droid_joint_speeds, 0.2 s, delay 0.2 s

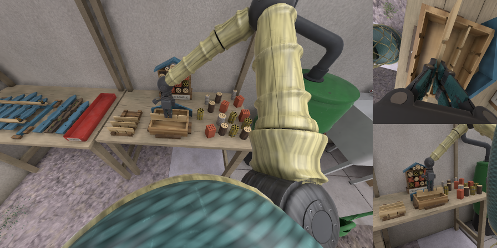R joints 126 31 33 110 -67 -46 -6, 703 -185 139, 2 4 -100, 87 -50 0, 5. Torso joints 710. Head -26 49. Camera 120 -34 735, 58 -29 -76, -44 -90 0

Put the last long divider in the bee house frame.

[-0.01, -0.04, -0.04, 0.02, -0.08, 0.08, 0.07, 1.00, 0.000, 0.00, 0.00]
